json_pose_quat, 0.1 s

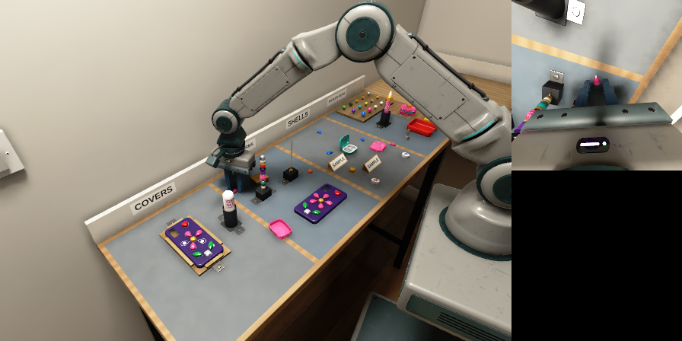R 645 100 15, 0 1 -100, 99 15 0, 22. Base. Camera 205 657 611, 44 -66 -61, -85 -53 -4
{"arm": {"position": [0.645, 0.100, 0.015], "rotation": [0.002, -0.654, -0.757, -0.003], "gripper": 0.022}, "base": [0.000, 0.000, 0.000]}

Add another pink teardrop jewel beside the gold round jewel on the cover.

{"arm": {"gripper": 0.010}}
